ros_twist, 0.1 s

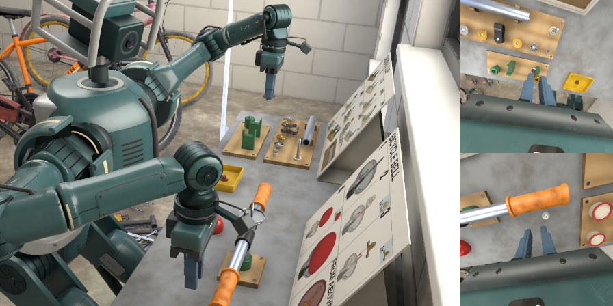R 353 -344 84, 0 1 -100, 0 -100 -1, 19. L 359 351 182, 0 -1 -100, -1 -100 1, 12. Base. Camera 537 -1032 656, -18 88 -43, 97 23 6

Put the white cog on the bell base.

right_twist: {linear: {x: 0.019, y: -0.061, z: -0.134}, angular: {x: 0.00, y: 0.00, z: 0.00}}
right_gripper: {position: 0.019}
left_twist: {linear: {x: 0.000, y: 0.000, z: 0.000}, angular: {x: 0.00, y: 0.00, z: 0.00}}
left_gripper: {position: 0.000}
cmd_vel: {linear: {x: 0.000, y: 0.000}, angular: {z: 0.00}}
